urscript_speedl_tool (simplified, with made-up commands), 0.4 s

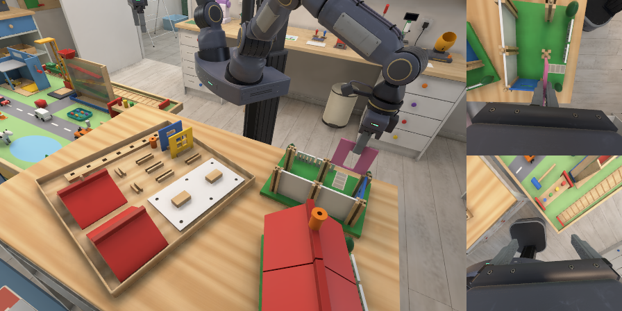R -399 295 1213, 0 100 0, -49 0 87, 110. L 350 400 520, -5 100 3, 50 0 87, 5. Base. Camera 1345, 3 65 76, 100 -4 0

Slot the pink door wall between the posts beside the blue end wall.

right: speedl(in_tool([0.000, 0.000, 0.000, 0.00, 0.00, 0.00]), a=5)
right: rq_move(0)
left: speedl(in_tool([0.007, 0.000, 0.013, 0.00, -0.09, 0.00]), a=5)
left: rq_move(255)
set_base([0.000, 0.000, 0.000])
